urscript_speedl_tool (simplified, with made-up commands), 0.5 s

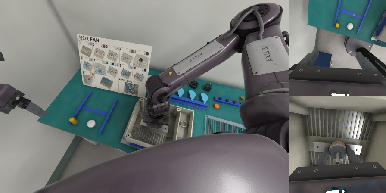R 49 599 210, 0 100 0, 99 0 -13, 49. L -381 353 166, 0 100 1, 99 0 -11, 110. Base. Camera 651, 0 85 53, 100 0 0

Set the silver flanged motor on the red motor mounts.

right: speedl(in_tool([-0.002, 0.002, 0.025, 0.00, 0.00, 0.00]), a=5)
right: rq_move(179)
left: speedl(in_tool([0.000, 0.000, 0.000, 0.00, 0.00, 0.00]), a=5)
left: rq_move(0)
set_base([0.000, 0.000, 0.000])
